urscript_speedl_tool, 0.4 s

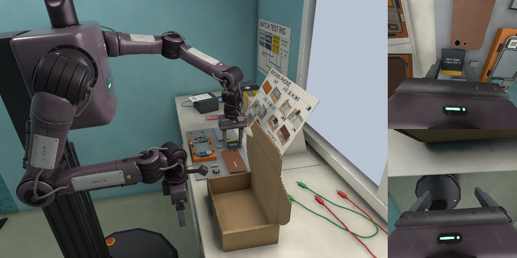R -97 642 663, 0 100 0, 17 0 -99, 110. L 117 606 1003, 0 100 0, -99 0 -13, 55. Base. Camera 1395, -4 47 88, 100 8 0

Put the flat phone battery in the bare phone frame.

speedl(in_tool([0.000, 0.000, 0.000, 0.00, 0.00, 0.00]), a=5) # right
rq_move(0) # right
speedl(in_tool([0.005, 0.049, -0.074, 0.00, 0.00, 0.00]), a=5) # left
rq_move(132) # left
set_base([0.000, 0.000, 0.000])
